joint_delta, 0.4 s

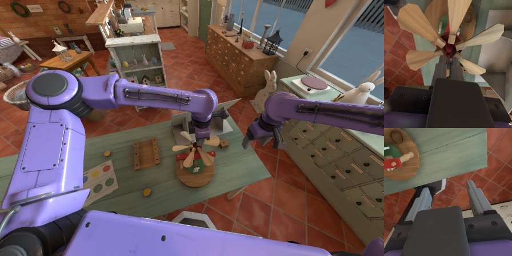R joints 142 45 38 118 -40 -79 55, 441 -210 1068, 0 0 -100, 32 -95 0, 70. L joints 115 23 73 106 -42 -92 -150, 422 16 1071, 0 0 -100, 97 25 0, 11. Torso joints 820. Base. Camera 126 10 1530, 62 8 -78, 13 -99 0

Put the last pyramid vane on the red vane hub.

L495501498504490508499489 B500500500
